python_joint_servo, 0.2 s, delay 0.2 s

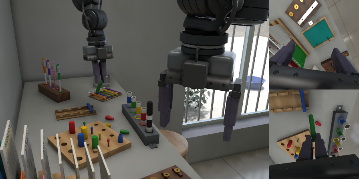R joints -26 83 -53 110 -6 -19 36, 105 -430 154, 8 12 -99, -80 60 1, 12. L joints 15 -9 -29 77 -6 -95 36, 463 -13 239, 0 0 -100, 0 100 0, 94. Torso joints 699. Base. Camera 860 63 442, -85 -40 -34, -43 90 1
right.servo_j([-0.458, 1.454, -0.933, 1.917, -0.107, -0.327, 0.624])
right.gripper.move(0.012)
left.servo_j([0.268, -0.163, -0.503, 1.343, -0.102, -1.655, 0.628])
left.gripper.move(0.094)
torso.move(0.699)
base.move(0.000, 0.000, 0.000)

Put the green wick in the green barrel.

right.servo_j([-0.588, 1.452, -1.021, 1.930, 0.259, -0.061, 0.465])
right.gripper.move(0.008)
